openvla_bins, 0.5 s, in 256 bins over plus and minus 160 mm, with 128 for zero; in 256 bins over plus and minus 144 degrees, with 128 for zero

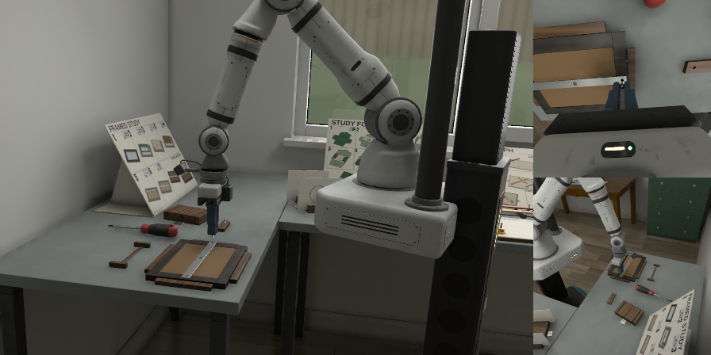R -133 127 1205, -4 98 21, 15 -21 97, 8. Base. Camera 450, 5 -97 -22

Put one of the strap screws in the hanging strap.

128 136 130 128 128 128 0 128 128 128
